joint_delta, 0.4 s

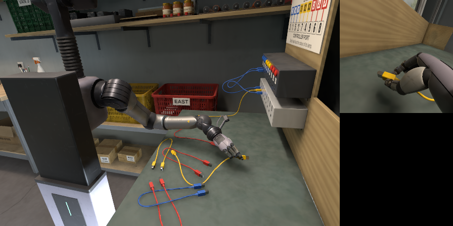R joints 43 2 -86 109 103 -43 76, 101 -634 55, -5 -68 -73, -92 -25 30, 2, tips 15 30 104, 14 50 105, 6 38 53, -8 35 48. Torso joints 736. Base. Camera -569 -594 521, 87 30 -39, 30 -95 -7

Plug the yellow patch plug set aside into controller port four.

R499501500497499501502498t500511497i502488496m500500500r500501499 B500500500
